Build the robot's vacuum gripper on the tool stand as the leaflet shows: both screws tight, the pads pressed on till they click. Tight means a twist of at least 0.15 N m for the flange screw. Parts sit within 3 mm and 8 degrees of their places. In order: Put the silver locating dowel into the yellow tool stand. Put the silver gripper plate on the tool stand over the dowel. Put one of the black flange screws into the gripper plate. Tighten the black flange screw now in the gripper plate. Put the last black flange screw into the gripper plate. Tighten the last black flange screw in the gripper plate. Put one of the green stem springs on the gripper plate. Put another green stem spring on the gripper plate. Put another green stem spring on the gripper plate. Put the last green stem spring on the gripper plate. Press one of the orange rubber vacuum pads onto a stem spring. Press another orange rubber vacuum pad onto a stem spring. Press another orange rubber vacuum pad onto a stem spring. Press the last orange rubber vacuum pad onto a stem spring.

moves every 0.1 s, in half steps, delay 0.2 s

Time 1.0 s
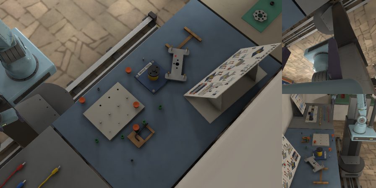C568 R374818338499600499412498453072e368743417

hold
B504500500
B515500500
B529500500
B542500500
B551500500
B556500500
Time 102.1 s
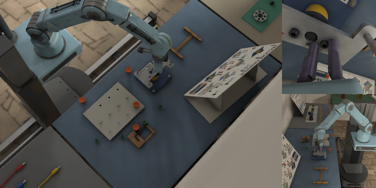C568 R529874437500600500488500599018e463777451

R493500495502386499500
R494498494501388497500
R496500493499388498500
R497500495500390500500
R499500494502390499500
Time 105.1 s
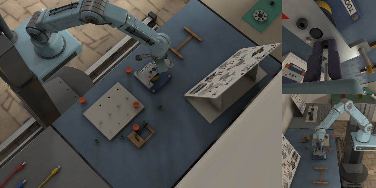C568 R528874437500600500476500597011e462777448

R510502497498614501500
R509502495498614501500
R508502493500614500500
R508504493500612500500
R507504492498614501500
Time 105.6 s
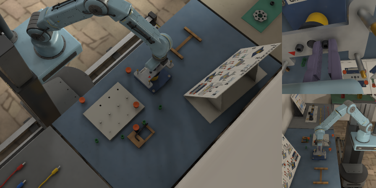C568 R529874437500600500575500566011e465778459

R504504491498616501500
R502504492498614501500
R501504490500614500500
R500504491498614501500
R498504492498616501500
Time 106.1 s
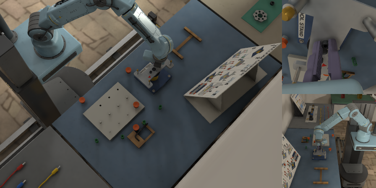C568 R530874435499600500594501465011e469781469

R496504493498614501500
R496504493498614501500e513520534
R497504495498582501500e509516525
R498502497499536498500
hold
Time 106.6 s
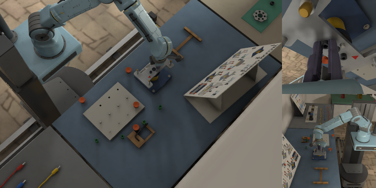C568 R529874434499600500515500401011e473786480

R501502497
R501502497498498501510
R501502497498498501506
R501502497
R502500496500470500500
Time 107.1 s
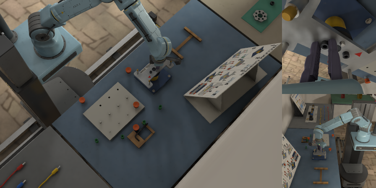C568 R529874434500600500506500400020e473787481

R506500499500422500500
R506500503502394499500
R506500506502388499500
R506500506500386500500
R504500507500386500500
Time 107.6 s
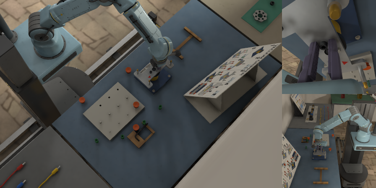C568 R530875434500600500562500421017e472785476

R502498508502386499500
R499498507502388499500
R499500507499386498500
R498502508499386498500
R497500506500386500500
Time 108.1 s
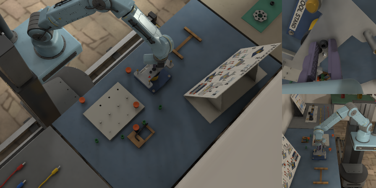C568 R530874436500600500598500518017e468780466

R494498506500386500500
R493500504502384499500
R492500502502386499500
R492500502500386500500
R492500502500386500500e484496456
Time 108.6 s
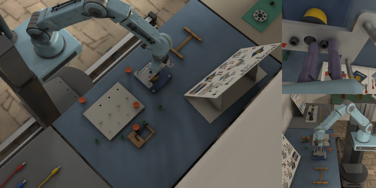C568 R529875437500600500529500596017e465778456

R492500498502386499500e483498454
R492500493502386499500
R494498497501386497500
R496500493501384497500
R497500490502388499500
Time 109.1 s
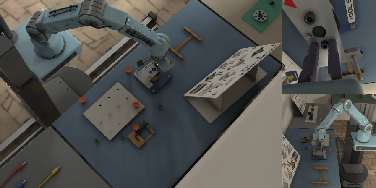C568 R527875437499600500429500570017e461777445

R499500494500390500500
R501500493500390500500
R501500493502394499500
R502500492502392499500
R503500494502394499500
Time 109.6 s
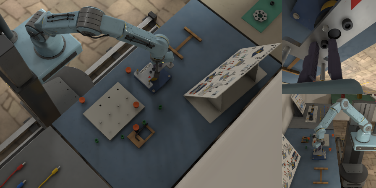C568 R527874435500600500407500462017e458780433

R505502497502408499500
R503500498500448500500
R500500500500486500500
hold
hold
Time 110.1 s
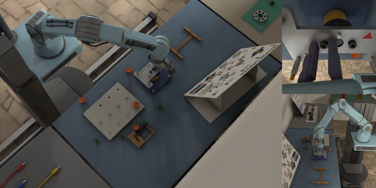C568 R528874434500600500448500415017e457782428

R501500502500500500483
R502500503500508500500
R500500504500544500500e501498506
R498500504498584501500
R498500504498604501500
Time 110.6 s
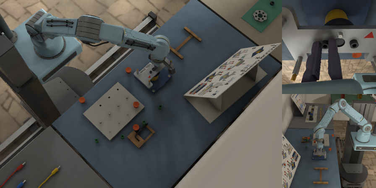C568 R528875434500600500443500418013e458782429

R499500505500606500500
R499500505500608500500
R501500506498608501500
R503500505499610503500
R503500505499612503500
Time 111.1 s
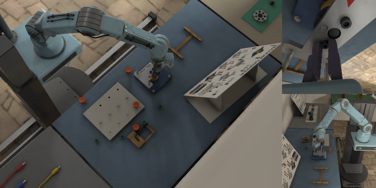C568 R527875436500600500401500513012e459778438

R505500504498614501500
R506500503498614501500
R506500503498614501500
R508500502498614501500e513502534
R509502500498614501500
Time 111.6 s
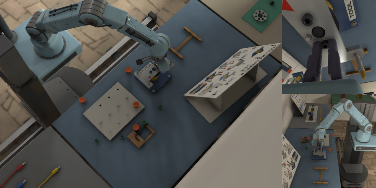C568 R528875437500600500455500589012e461777446

R508502498498614501500
R507502496499614503500
R505502497501614502500
R504502495500614500500
R504502495498614501500
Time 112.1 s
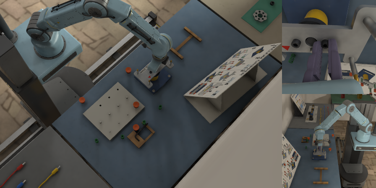C568 R529874437500600500558500581011e465778456

R503502494499616503500
R501502495501616502500
R500502496500614500500
R500502496500616500500e512512533
R501502497500614500500
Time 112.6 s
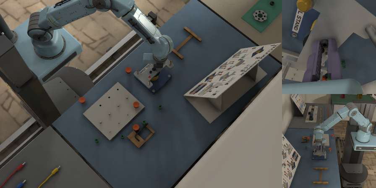C568 R530874435499600500597501475011e469781469

R500502496500614500500
R500502496498586501500
R500502496500538500500
hold
hold
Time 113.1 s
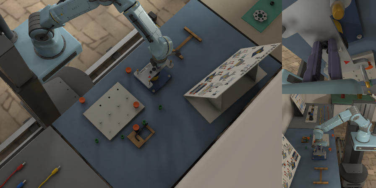C568 R529874435499600500549501413012e472785477

R498502497498548501500
R495502496498588501500
R498502497498564501500
R498502497500524500500
hold
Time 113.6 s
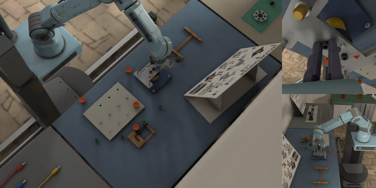C568 R529874434500600500511500401012e473787480

hold
R499502498498500501510
R499502498498500501508
hold
hold
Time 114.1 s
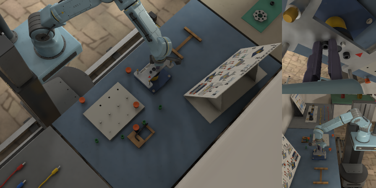C568 R529874434500600500506500400014e473787482

R500490496501498497500
R501474490
R500464468501494493500
R499466438502488483500
R497470410506484474505
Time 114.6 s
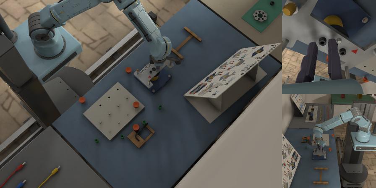C568 R529871432501600500508500400020e472786481

R496480396506482469500
R498494391507482468505
R497502389507480468500
R496518392508480466503
R497542403508480466500
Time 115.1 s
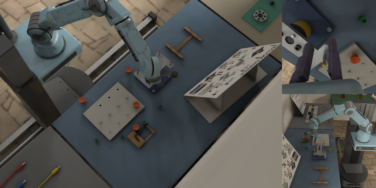C568 R528866406526596508524501403027e467780460

R501560421508482470500
R506568446509486476500
R509564472507490484500
R511548491502494492500
R508526502
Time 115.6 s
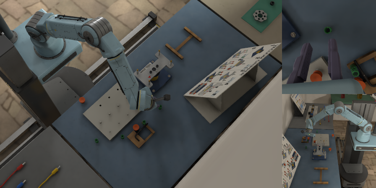C568 R528879385548585521539500408030e464789430

hold
hold
hold
R507514505502500499500
R514526508
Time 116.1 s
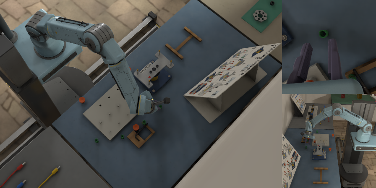C568 R530884384549584522541500409030e465793426

R517530509
R516526507
R513526506
R510520506500500500470
R506510506
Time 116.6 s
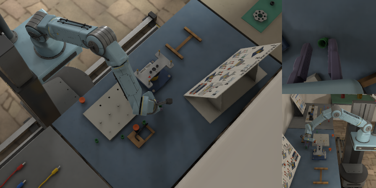C568 R534892386550584523541500409030e468799425

hold
hold
hold
R499482503
R501458506500502500500
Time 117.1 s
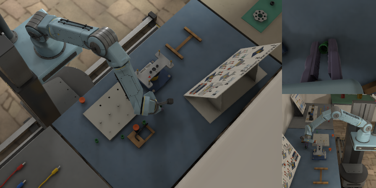C568 R534893387550584523541500409014e469800426

R502434515500506500500
R505416525500508500500e480440537
R505402534500510500500e477432548
R507398540501512502500e475432558
R508398551501514502500
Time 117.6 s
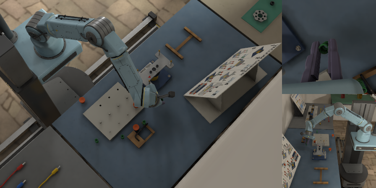C568 R535877391551584520537500407014e466790431

R509406560500514500500
R511432576500514500500
R514458593498514501500
R516480608498514501500
R516494608500514500500
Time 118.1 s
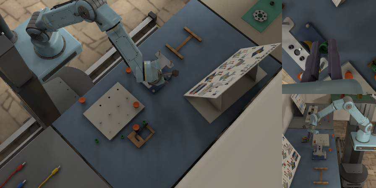C568 R537853408553584513524500403014e459773449

R519506598501512502500
R519512579500508500500
R518520547500504500500
R514522520
R509516504
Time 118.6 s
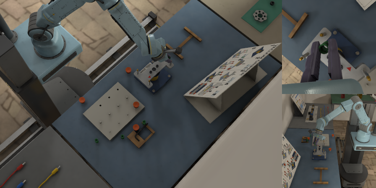C568 R542853434554584508514500401014e457768468

hold
hold
R509504504
R517510509
R512518509
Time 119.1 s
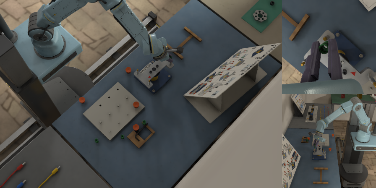C568 R544856435554584507513500401014e459770470

R505522504
R502520499
R499518498
R500510500
R500504500
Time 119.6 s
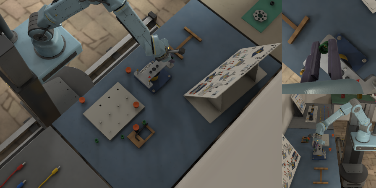C568 R546861436554584507514500401014e462773470

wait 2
R501504502
R502502503
hold
R498502501
hold
R497500499
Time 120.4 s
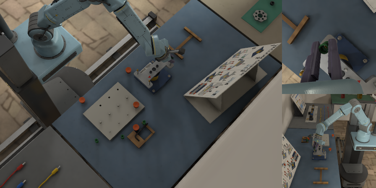C568 R546862437554584507514500401014e462773470

R498500497
hold
R500500496
hold
R502500496
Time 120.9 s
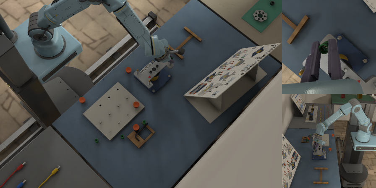C568 R546862436554584508514500401014e462773469

hold
R503500498
R504498500
R504498502
hold
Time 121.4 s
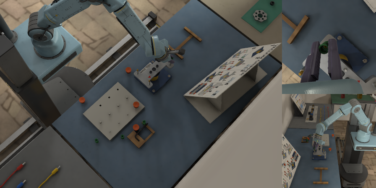C568 R546862436553584508514501401014e462773469

R500502500
R499504498
R499504498
hold
hold
